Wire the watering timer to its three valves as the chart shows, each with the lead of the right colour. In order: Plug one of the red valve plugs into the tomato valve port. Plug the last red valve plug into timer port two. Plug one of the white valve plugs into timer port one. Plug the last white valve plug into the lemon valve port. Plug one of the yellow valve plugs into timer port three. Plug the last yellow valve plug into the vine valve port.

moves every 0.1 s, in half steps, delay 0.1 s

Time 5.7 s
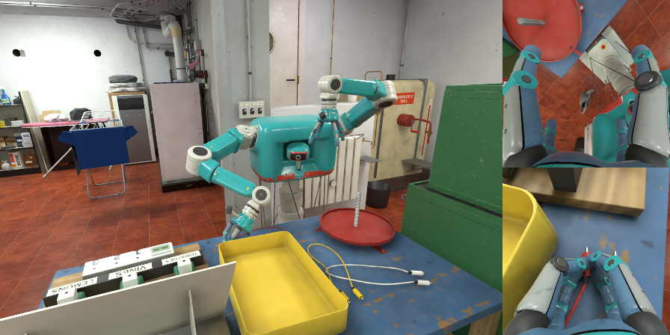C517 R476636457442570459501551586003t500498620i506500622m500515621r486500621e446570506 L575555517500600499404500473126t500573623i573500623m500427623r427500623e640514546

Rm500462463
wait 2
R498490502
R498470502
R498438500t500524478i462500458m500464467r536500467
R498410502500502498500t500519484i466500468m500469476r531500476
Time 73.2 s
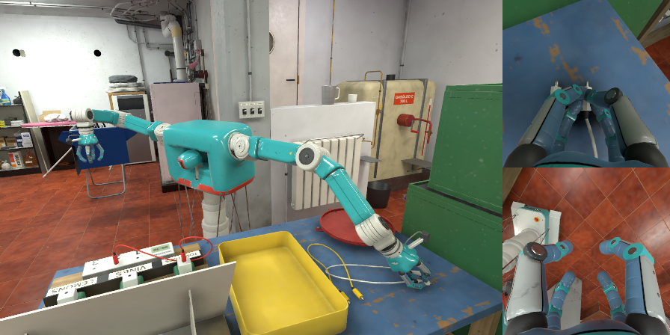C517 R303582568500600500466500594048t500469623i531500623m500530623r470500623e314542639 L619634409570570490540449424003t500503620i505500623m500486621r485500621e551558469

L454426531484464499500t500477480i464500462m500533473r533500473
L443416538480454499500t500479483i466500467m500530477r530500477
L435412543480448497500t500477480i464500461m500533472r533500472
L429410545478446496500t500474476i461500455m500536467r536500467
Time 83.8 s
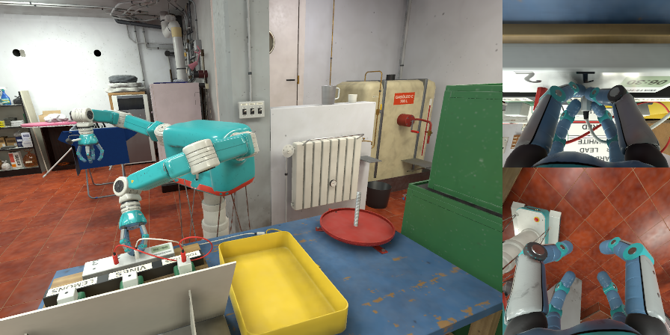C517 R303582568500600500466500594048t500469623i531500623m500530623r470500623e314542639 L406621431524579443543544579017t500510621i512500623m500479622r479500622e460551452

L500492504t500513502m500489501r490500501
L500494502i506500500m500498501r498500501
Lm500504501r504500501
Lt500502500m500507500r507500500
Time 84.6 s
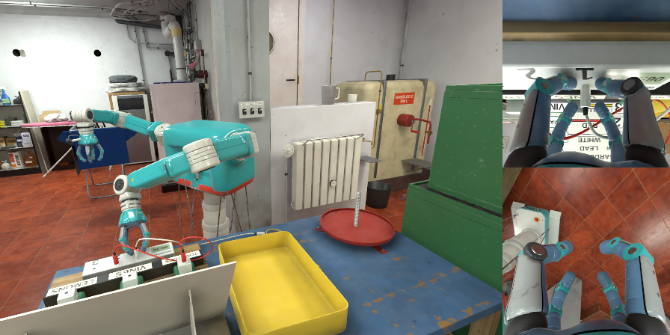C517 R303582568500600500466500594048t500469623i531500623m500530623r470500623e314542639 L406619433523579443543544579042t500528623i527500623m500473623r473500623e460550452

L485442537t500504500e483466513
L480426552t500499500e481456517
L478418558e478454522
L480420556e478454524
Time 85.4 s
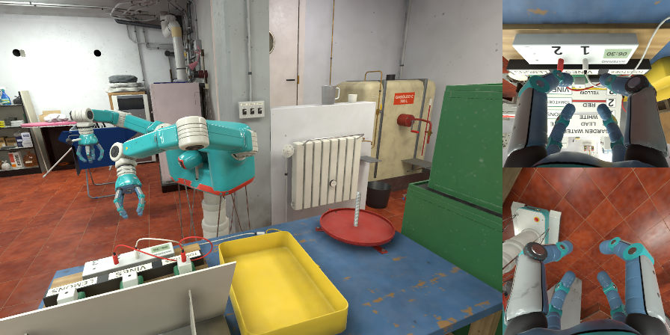C517 R303582568500600500466500594048t500469623i531500623m500530623r470500623e314542639 L399595449524579443543544579047t500531623i530500623m500470623r470500623e453533460

L500498502
hold
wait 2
R502492502 L502492500e504508494
R502478502e498492500 L502478500e507520485
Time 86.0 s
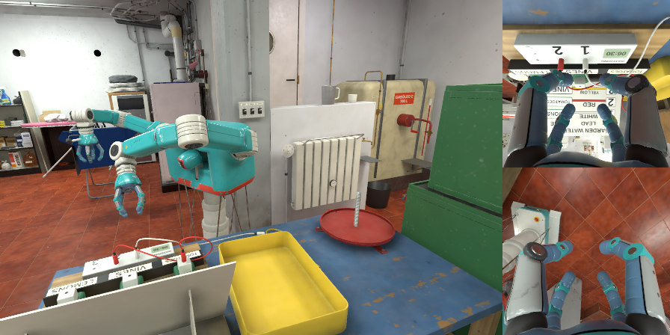C517 R303582568500600500466500594048t500469623i531500623m500530623r470500623e314541639 L399595449524579443543544579047t500531623i530500623m500470623r470500623e453534459

R502462502e496484498 L500462500e509522481
R500452502e496474496 L500450502498500502500e507516485
R500450500e496472494 L500448502e505512490
R502456500e496476494 L502456500500500500500e502514494
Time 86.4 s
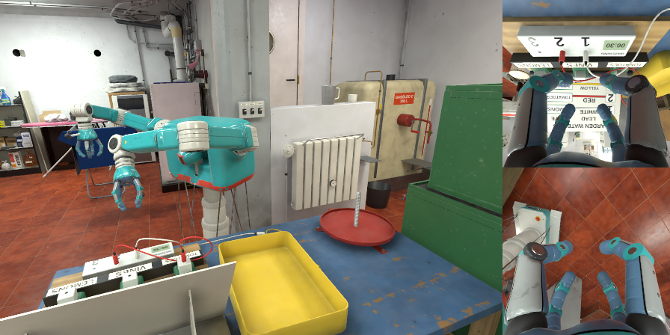C517 R303573568500600500466500594048t500469623i531500623m500530623r470500623e313536638 L399586450523579443543544579047t500531623i531500623m500470623r470500623e455537456

R502468500e496478498 L502468500e500502498
R500484502
L500496502
hold
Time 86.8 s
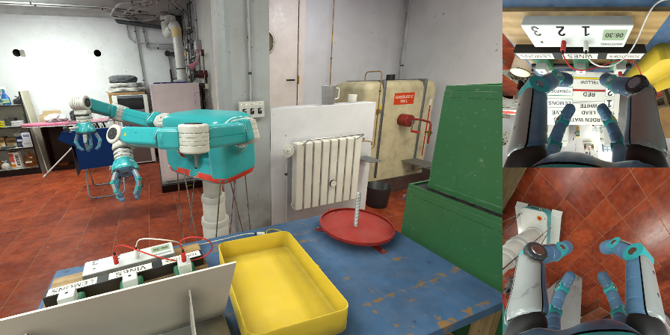C517 R303568568500600500466500594048t500469623i531500623m500530623r470500623e313533638 L399581449524579443543544579047t500531623i531500623m500470623r470500623e455538456

hold
hold
L508482503504502496500e504484500
L519472507507506489500e508468499
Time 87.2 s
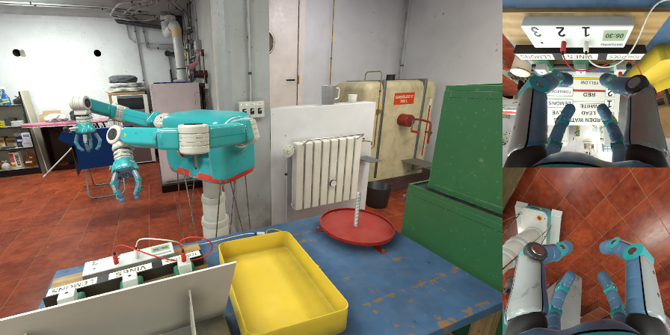C517 R303568568500600500466500594048t500469623i531500623m500530623r470500623e313533638 L399581449524579444543543579047t500531623i531500623m500470623r470500623e455536456

L541476511516514479500e520462495
L565488515526522466500e533460490
L582502520535528459500e539458489
L590514524541530457500e547458489
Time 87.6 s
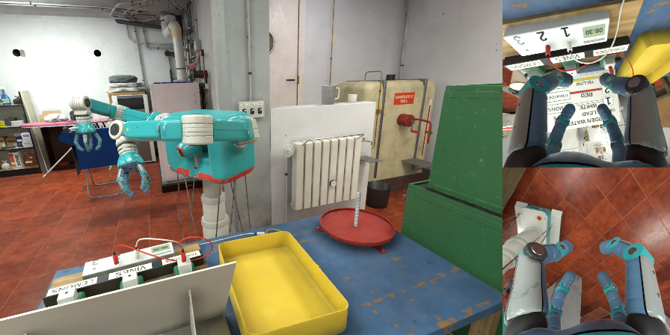C517 R303568568500600500466500594048t500469623i531500623m500530623r470500623e313533638 L410578452533581452560521577047t500531623i531500623m500470623r470500623e462527454

L596524525543532457500e547462491
L598528525543534459500e544462495
L598532525543534463500e542464497
L596536527546534467500e538470499
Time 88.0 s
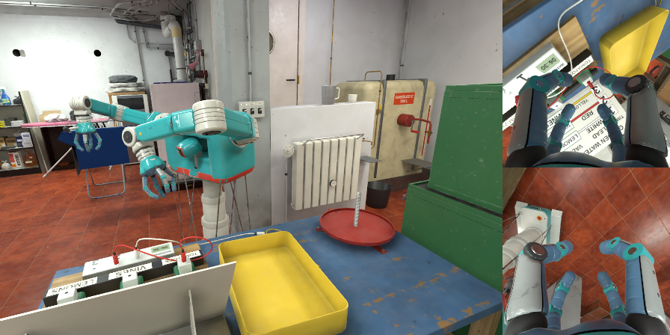C517 R303568568500600500466500594048t500469623i531500623m500530623r470500623e313533638 L434585459550581470579472555048t500531623i531500623m500470623r470500623e472519453

L598538527546534469500e540478497
L598540525546534473500e545502489
L598542525546536475500e549520482
L600544525546536477500
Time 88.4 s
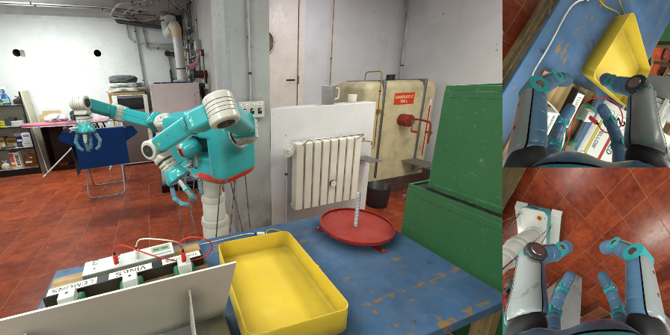C517 R303568568500600500466500594048t500469623i531500623m500530623r470500623e313533638 L456595465561577483579441517047t500531623i531500623m500470623r470500623e482518451

L598544527545536481500
L598546527545536483500
L600548527545536485500
L600550527543534489500
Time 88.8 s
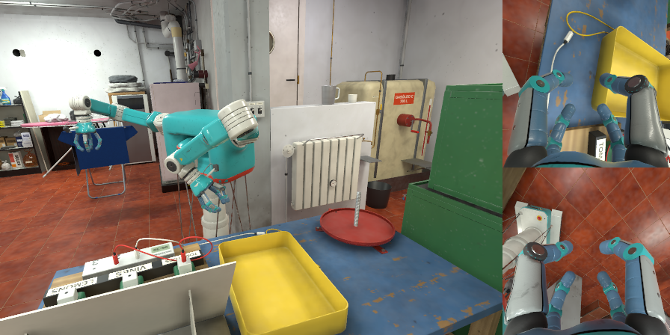C517 R303568568500600500466500594048t500469623i531500623m500530623r470500623e313533638 L478606471568573491569433474047t500531623i531500623m500470623r470500623e495527447

L598550527541534491500
L596550527541536491500
L588548526538534493500
L578544522530528496500
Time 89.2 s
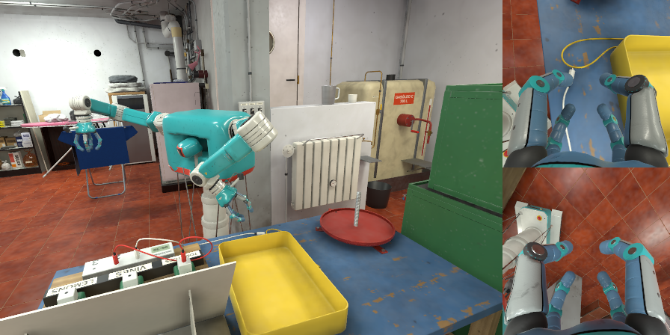C517 R303568568500600500466500594048t500469623i531500623m500530623r470500623e313533638 L499617477571571495553442438047t500531623i531500623m500470623r470500623e508535447

L555534516522520498500
L533524510514512499500
L516510505506506500500
hold
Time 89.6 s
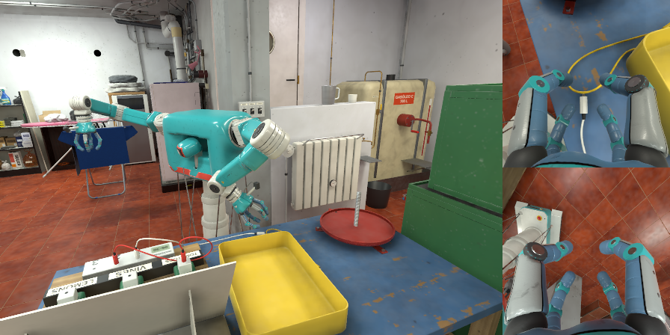C517 R303568568500600500466500594048t500469623i531500623m500530623r470500623e313533638 L507623479571570495545450426047t500531623i531500623m500470623r470500623e514539448

hold
hold
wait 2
L498500500
hold
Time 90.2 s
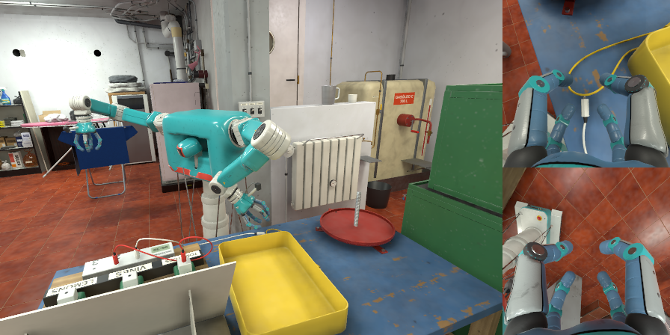C517 R303568568500600500466500594048t500469623i531500623m500530623r470500623e313533638 L507623479571570495545450426047t500531623i531500623m500470623r470500623e513539448

L500498500
hold
hold
L496514502500498500500t500495500i495500500m500504500r504500500
L490532503500496500500m500505500
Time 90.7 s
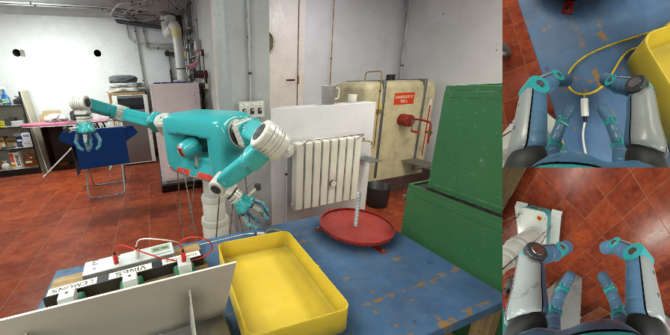C517 R303568568500600500466500594048t500469623i531500623m500530623r470500623e313533638 L507625479571570496545450426046t500530623i530500623m500470623r470500623e513540448

L490544503500494502500t500497500i498500500m500502500r502500500
L490550505500494502500t500492497i488500496m500512496r512500496
L494542504500496500500t500499500i498500500m500502500r502500500
L496530502t500494498i491500497m500509497r508500497
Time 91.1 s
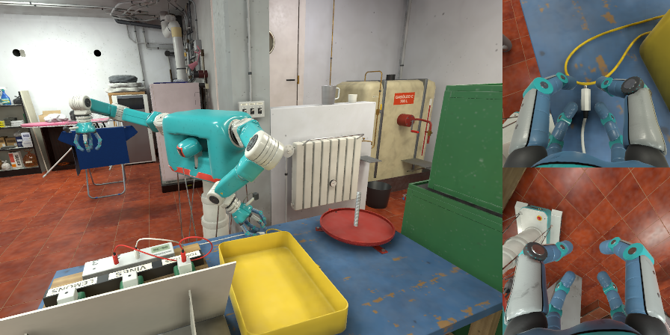C517 R303568568500600500466500594048t500469623i531500623m500530623r470500623e313533638 L505635480571570499548450428030t500523622i522500622m500479621r480500621e508548446

L500514500t500503502i504500502m500496502r496500502
Lt500502501m500493503
L502506500m500490504r490500504
Lm500488504r488500505
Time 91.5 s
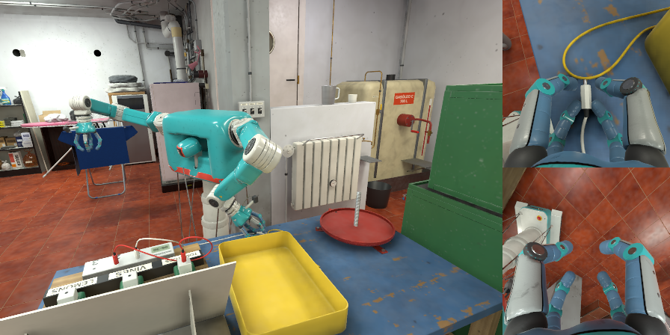C517 R303568568500600500466500594048t500469623i531500623m500530623r470500623e313533638 L504636480571571498548450428029t500525623i525500623m500483620r482500620e507549446

Lt500495500i495500500m500491504r491500504
Lm500493503r492500503
Lt500495500i494500500r493500503
Lt500495500i494500500m500494503
Lt500495500i494500500
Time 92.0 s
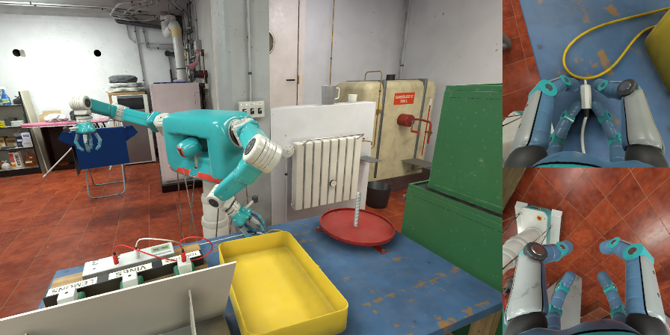C517 R303568568500600500466500594048t500469623i531500623m500530623r470500623e313533638 L504636480571571498548450428023t500519623i519500624m500483620r483500620e507549446

Lt500495500i494500500
Lt500495500i494500500
Lt500495500i494500500
Lt500495500i494500499
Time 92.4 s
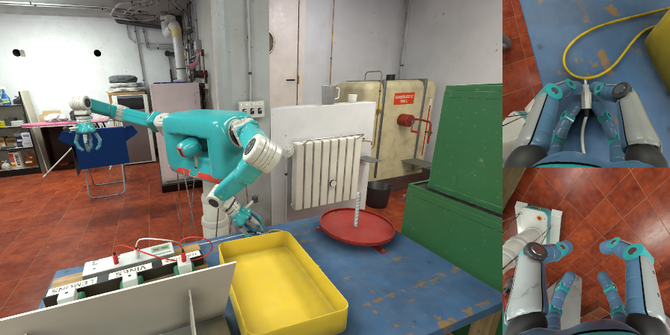C517 R303568568500600500466500594048t500469623i531500623m500530623r470500623e313533638 L504636480571571498548450428017t500513623i513500624m500483620r483500620e507549446

Lt500495500i493500499
Lt500495500i494500500
Lt500494500i494500500
Lt500497500i498500499m500495503r495500503
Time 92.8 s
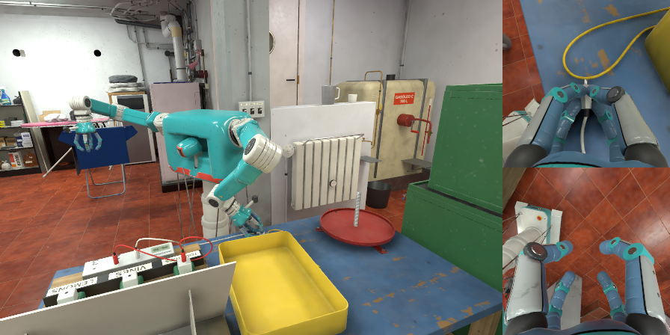C517 R303568568500600500466500594048t500469623i531500623m500530623r470500623e313533638 L504636480571571498548450428012t500508624i508500625m500483621r482500620e507549446

Lt500488492i481500487m500512495r511500496
Lt500493495i487500492m500505499r505500499
Li488500493r503500499
Lm500503499
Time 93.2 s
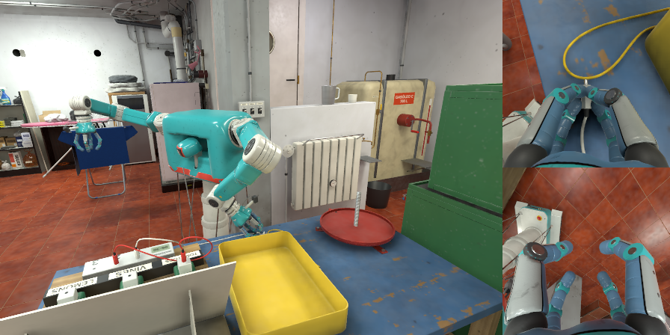C517 R303568568500600500466500594048t500469623i531500623m500530623r470500623e313533638 L504636480571570499548450428009t500507623i508500624m500484621r484500620e507549446

hold
Lt500493496i487500492m500505498r504500498
hold
Li486500491r505500498
Lt500492495i484500491m500507497r506500498
hold
Lt500491495i484500490m500508496r508500497
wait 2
